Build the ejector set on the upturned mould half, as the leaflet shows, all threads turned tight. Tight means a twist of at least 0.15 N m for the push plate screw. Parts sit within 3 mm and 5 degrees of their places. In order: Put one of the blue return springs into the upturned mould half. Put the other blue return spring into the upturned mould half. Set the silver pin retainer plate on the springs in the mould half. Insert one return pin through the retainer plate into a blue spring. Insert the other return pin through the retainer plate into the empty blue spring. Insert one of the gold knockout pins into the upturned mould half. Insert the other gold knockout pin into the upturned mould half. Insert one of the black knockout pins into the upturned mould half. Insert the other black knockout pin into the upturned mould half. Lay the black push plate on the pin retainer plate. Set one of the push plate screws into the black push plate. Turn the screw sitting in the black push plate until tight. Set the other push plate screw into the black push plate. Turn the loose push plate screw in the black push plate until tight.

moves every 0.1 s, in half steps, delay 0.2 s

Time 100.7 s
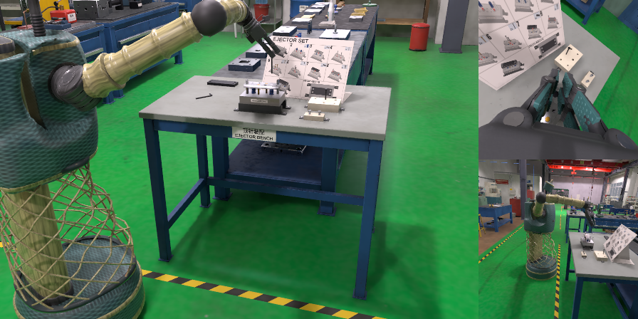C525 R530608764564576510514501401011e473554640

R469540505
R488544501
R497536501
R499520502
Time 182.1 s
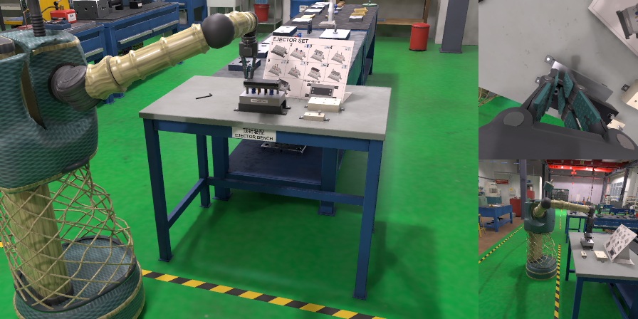C525 R506634772501600506598501478012e479567652

R507498495501572498500
R504498497500548500500
R502498496498536499500
R501498498498534499500
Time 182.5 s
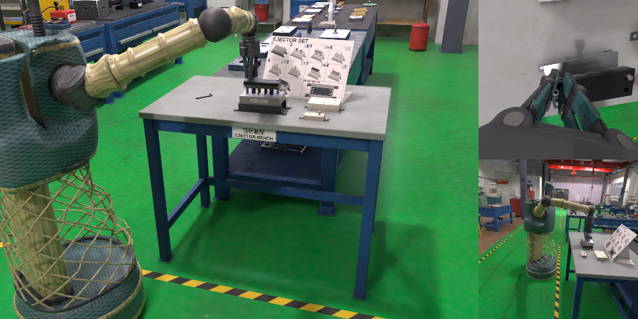C525 R508634771505600505567500425011e477561653

R497498501500494500500
hold
hold
hold
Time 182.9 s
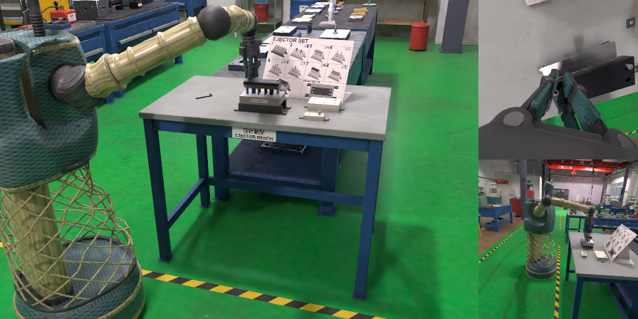C525 R508634771505600504560500420011e476560654

hold
R499500502500498500510
R499500502500498500507
hold
hold
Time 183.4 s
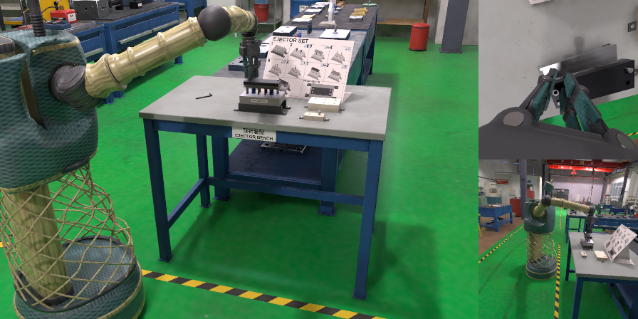C525 R508634771505600504561500421021e476560654

R498496499
R498488499
R496484500500490500500
R492488503499454502500
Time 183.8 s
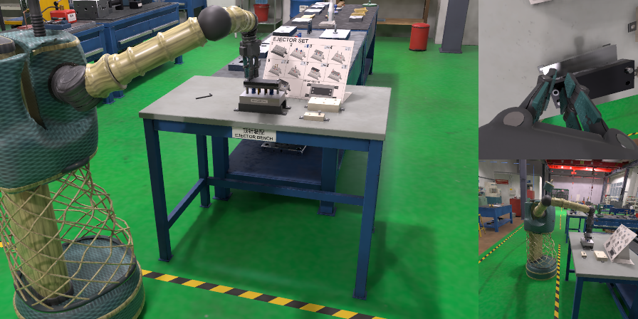C525 R508634771505600504562500421018e476560654

R489496504499416502500
R488502501499400502500
R489502499499396502500
R490498497497396501500
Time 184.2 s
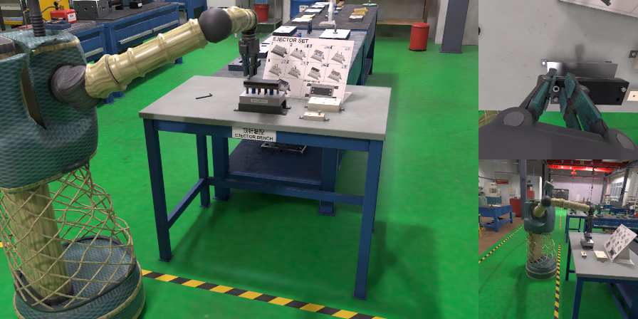C525 R507632772502600505589500454018e477562653

R491500496498396499500
R493500496498396499500
R495500493498396499500
R496500494498396499500
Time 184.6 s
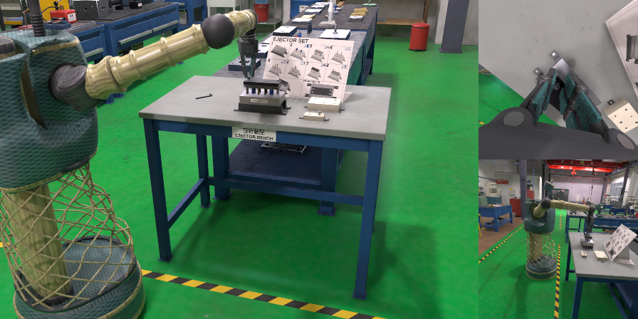C525 R505632771499600504595500530018e479567652

R498500495499396497500
R500500496499408497500
R501500498498444499500
hold
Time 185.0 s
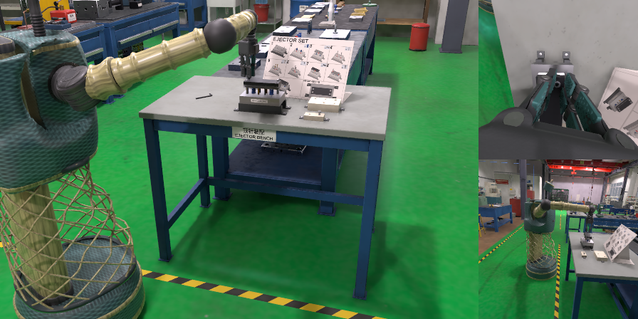C525 R505632769499600501541500591018e480571651

R499500502500498500500
hold
R498498499500490500493
R501498498501454498500
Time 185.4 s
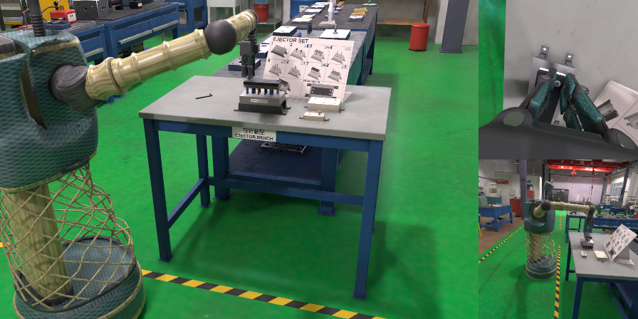C525 R505632769499600500533500594018e481572652

R503500499501422498500
R503504499501438498500e505518498
R500510500
R498510499498496499500
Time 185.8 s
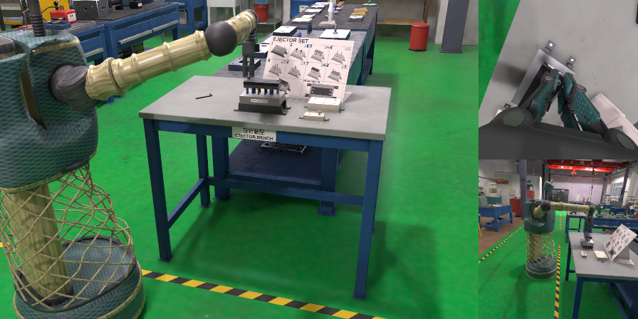C525 R505632769499600501496499600011e481573651

R497506501
R499504502500500500500
hold
hold
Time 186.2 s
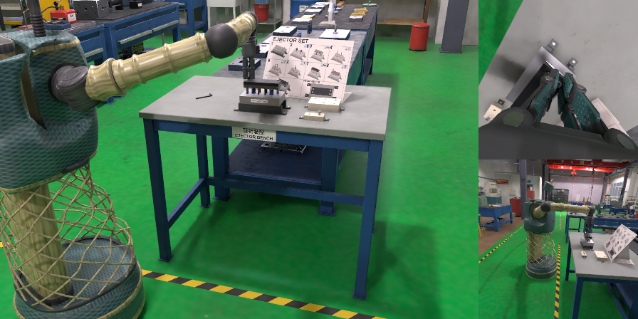C525 R505635769500600500491500600011e482575651

R497498501
R497498501
hold
R500500500500500500489
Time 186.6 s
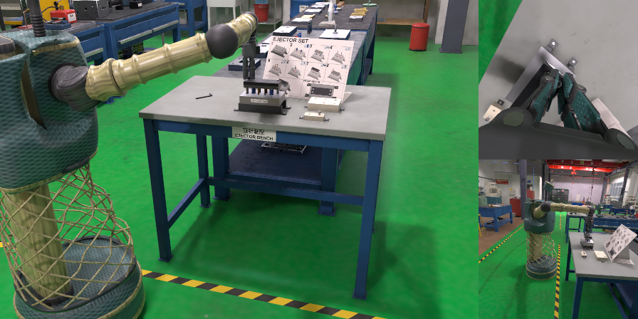C525 R505635769500600500491500600011e482575651

hold
hold
hold
R499498502500508500500
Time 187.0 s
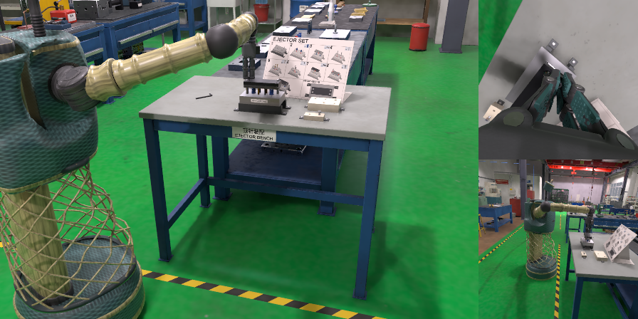C525 R505635769500600500491500600007e482575651

R499498502500524500500
R499498502500536500500
R499498502500542500500
R499498502500538500500
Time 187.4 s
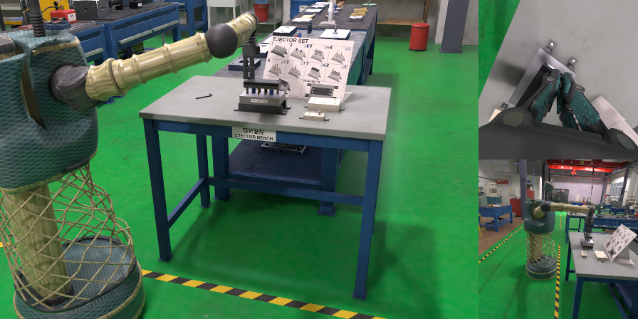C525 R505635769499600500502500600007e481575651

R499498502501524498500
R499498502501516498500
R499498502500514500500
R499498502500514500500
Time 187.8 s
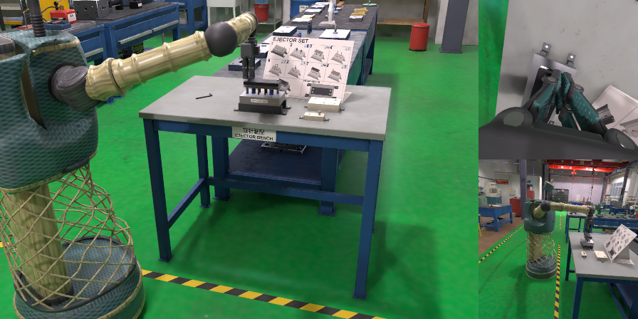C525 R505635769500600500526500597004e481573651

R499498502500514500500
R499498502500518500500
R499498502500528500500
R499498502500538500500
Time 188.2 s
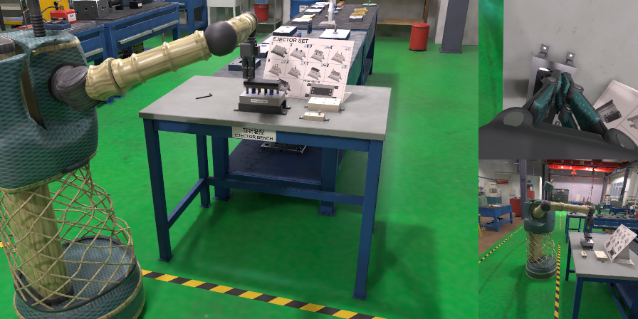C525 R505635769499600500537500593004e481572651

R499498502500540500500
R499498502500540500500
R499498502500542500500
R499498502500534500500
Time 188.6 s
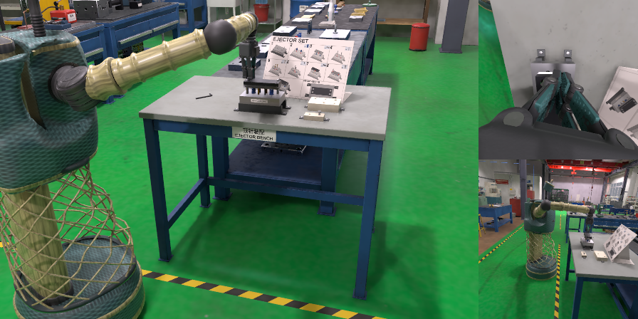C525 R505635769499600500558500581004e480571652

R499498502501518498500
hold
hold
R499498502500480500500
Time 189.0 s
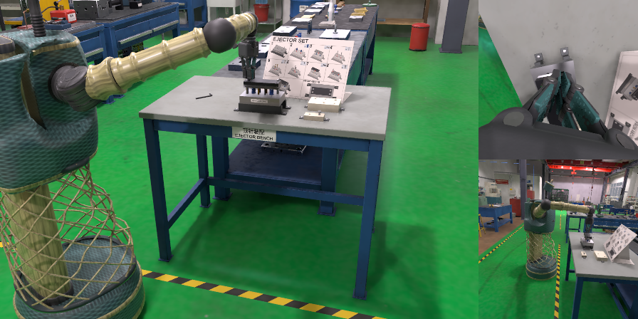C525 R505635769500600500573500569005e480570651

R499498502500462500500
R499498502500470500500
hold
hold
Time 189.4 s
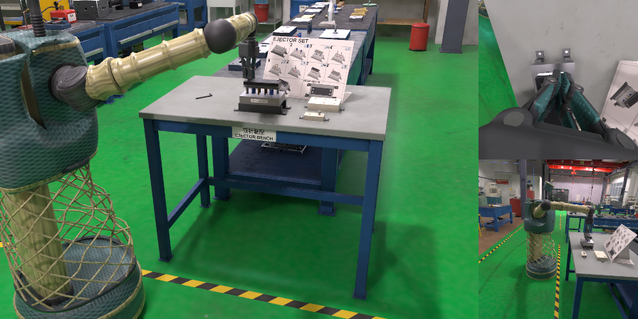C525 R505635769499600500560500580004e480571652

R499498502500498500510
R499498502500500500507
hold
hold
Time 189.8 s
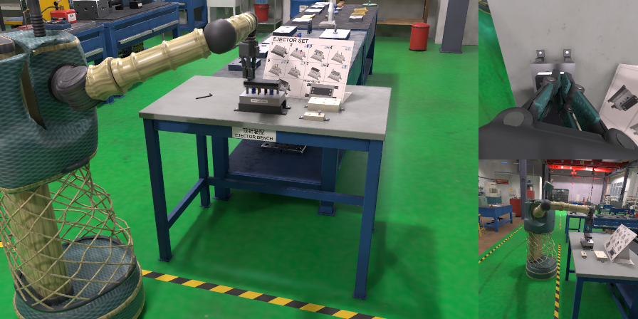C525 R505635769499600500559500581016e480571652

hold
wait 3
R500482500500500500511
R504466496
R524460483500508500500
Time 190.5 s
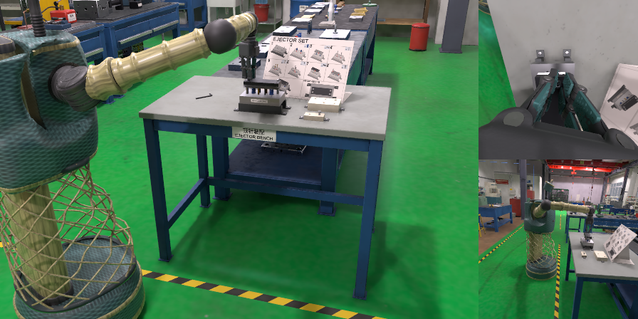C525 R505635769499600500559500581013e480571652

R549470469500520500500e501500480
R573484456500542500500e503506477
R590496444498564499500
R592504441498574499500
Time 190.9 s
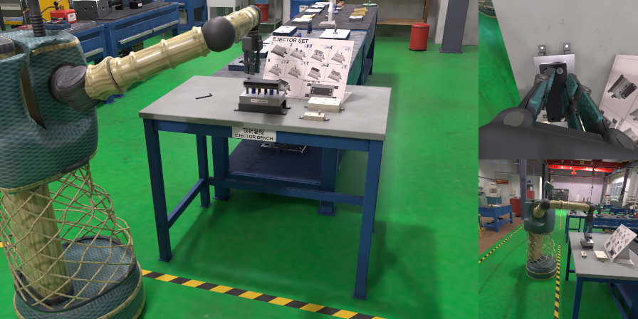C525 R513627764499600500568500574024e480570648

R591508442499578497500
R593512443499580497500
R594516442500580500500
R591520442500578500500
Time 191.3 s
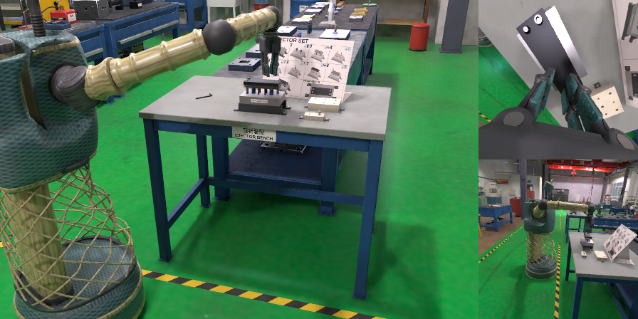C525 R531628753499600500594501534024e480570644

R590524444499578497500
R590528444499580497500
R588532443498580499500
R587538445498580499500
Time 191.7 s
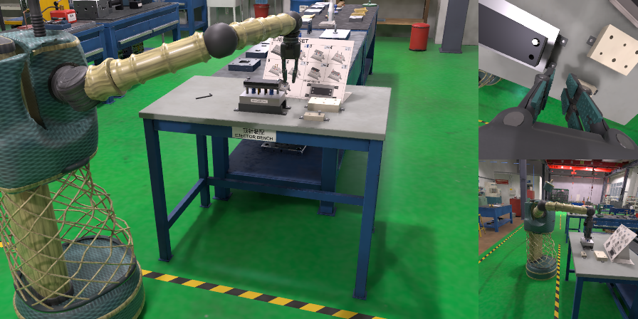C525 R554633739499600501595501468024e481574644

R583544450499576497500
R571554455499564497500
R558560464499548497500
R535554479499528497500
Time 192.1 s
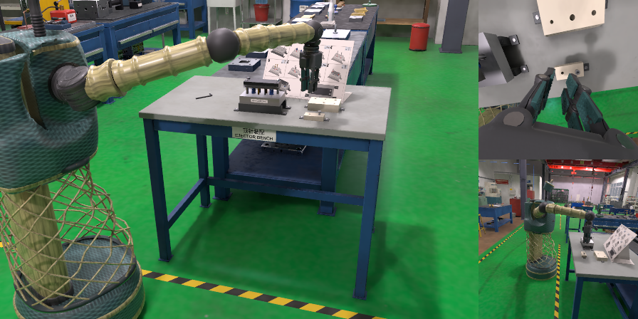C525 R571641729499600501566501425024e483578647

R515542492499512497500
R503520499
R497506501
hold
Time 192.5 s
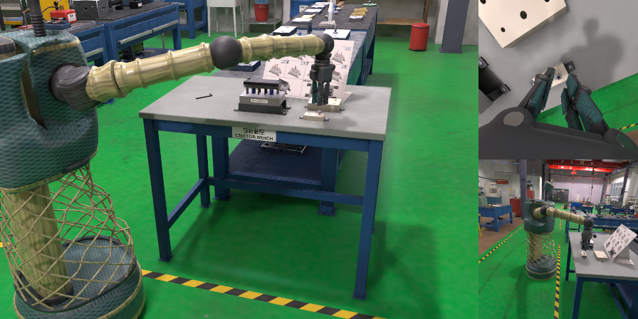C525 R580653723499600500545500411024e484585651

hold
hold
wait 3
R497508501500500500492
R498520499
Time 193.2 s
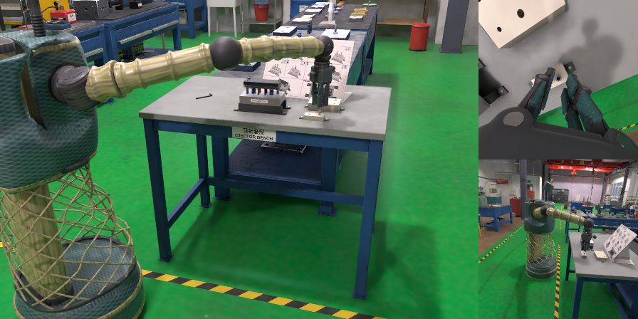C525 R579653723500600500546500411024e484585650

R496530498
R498532499
R498526499
R498520499
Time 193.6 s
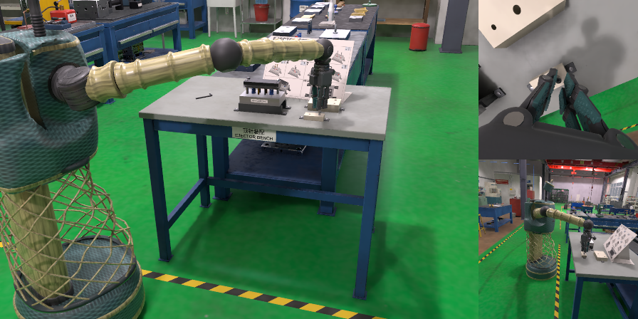C525 R579658723500600500546500411016e485587650

R497510501
hold
hold
hold
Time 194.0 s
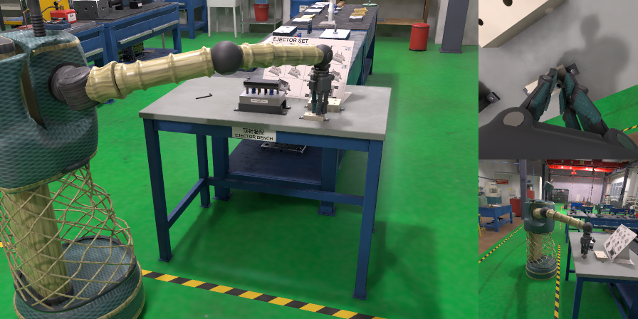C525 R579662723500600500546500411016e485589650

hold
R500498500500500500484
hold
hold
hold
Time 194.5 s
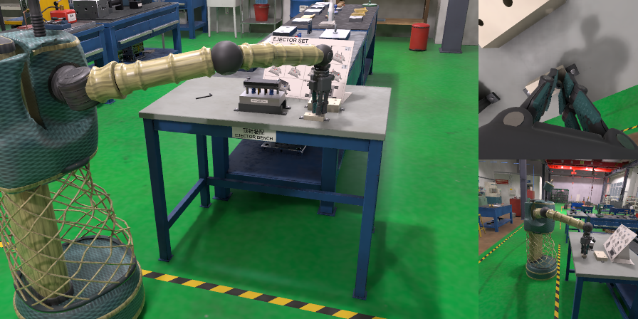C525 R579662723500600500546500411008e485589650

hold
hold
R497482501
R497462501
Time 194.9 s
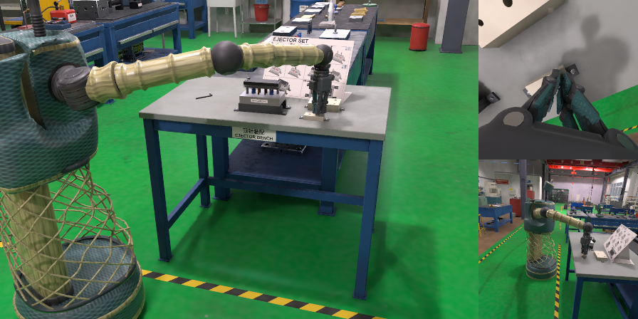C525 R579662723500600500546500411007e485589650

R490436506500504500500
R479420514500506500500
R459410529500512500500
R437410542499518502500
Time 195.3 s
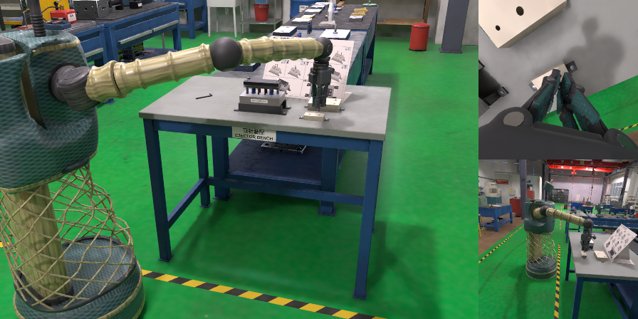C525 R577650724500600501544501410007e484583649

R422414553499520502500
R416424561499522502500
R410434565499522502500
R408444564499520502500
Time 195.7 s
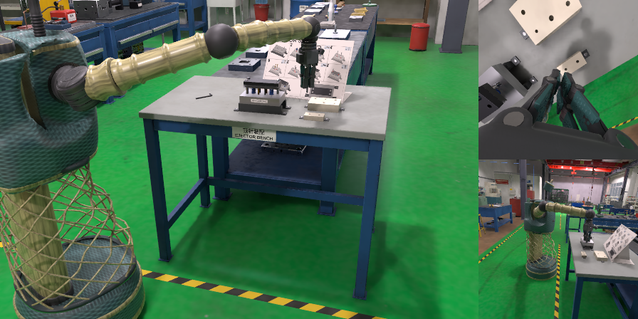C525 R562632735500600500530500405007e480571646

R408456564500520500500
R412468561500518500500
R428490551501512503500
R451512536501506503500
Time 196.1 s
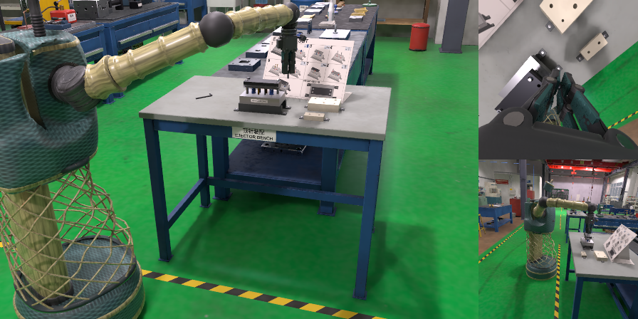C525 R542622748501600500515500401007e477562647

R475526519
R490528506
R497518501
R499506502500502500500
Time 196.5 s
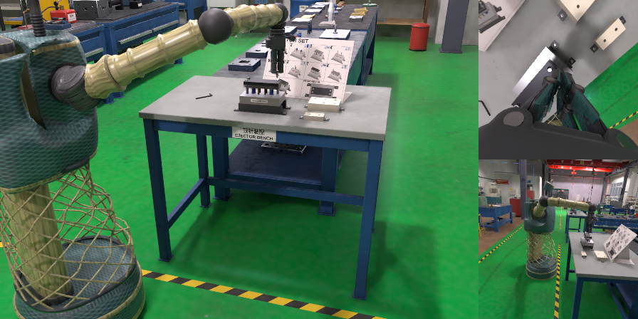C525 R536625753500600500513500401007e477562648

hold
hold
hold
R498498499
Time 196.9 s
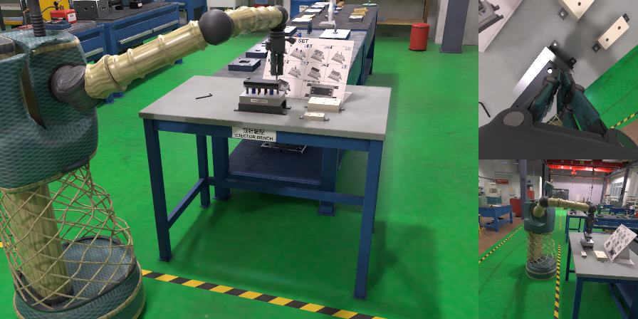C525 R536627753500600500512500401007e477563648

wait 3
R500502500
R498506499e504510493
R497508496
R497510496
R496510498
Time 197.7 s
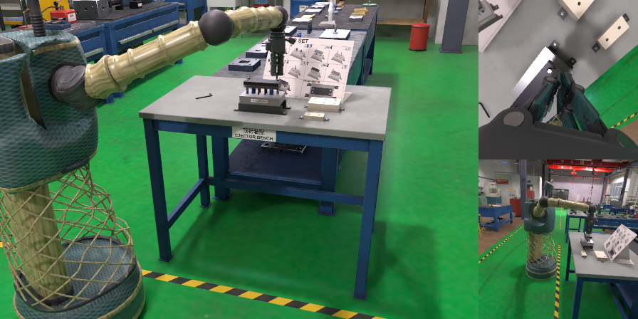C525 R536628753500600500512500401007e478564647

R497508501
R497508501
R498510499
R500510500
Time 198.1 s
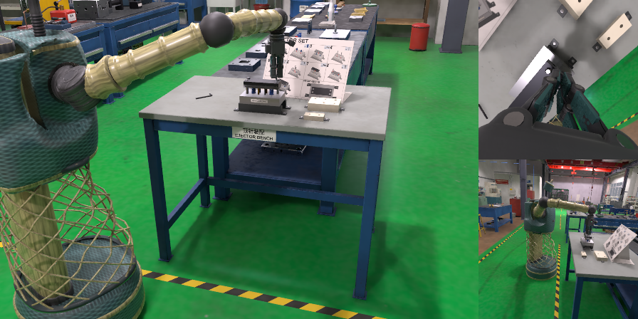C525 R535630752500600500512500401007e478565647

R499510502
R497510501501500498500
R497510501
R498508499
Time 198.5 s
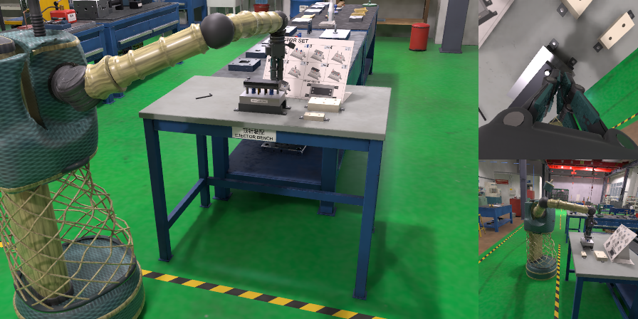C525 R536632752500600500512500401007e478565647

R498508499
R497506501
R497498501
hold
